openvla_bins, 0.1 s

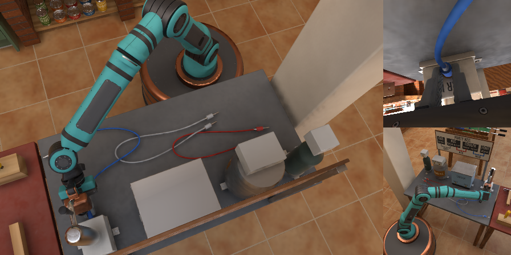R -348 288 1067, 23 88 41, 93 -33 19, 15. Camera 1161, 7 -35 -93

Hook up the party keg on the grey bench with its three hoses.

128 128 128 128 128 128 0
